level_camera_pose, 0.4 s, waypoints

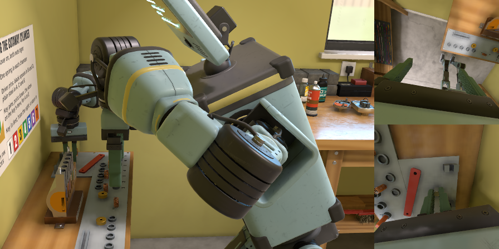R -361 583 1234, 0 100 0, -96 0 -27, 12. L -118 342 705, -1 100 0, -11 0 99, 110. Base. Camera 608, 2 34 94, 100 -4 0
R410646559500600500404500473012 L470585426499600500489500599110 B500500500

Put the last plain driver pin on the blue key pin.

R411625553500600500404500473000
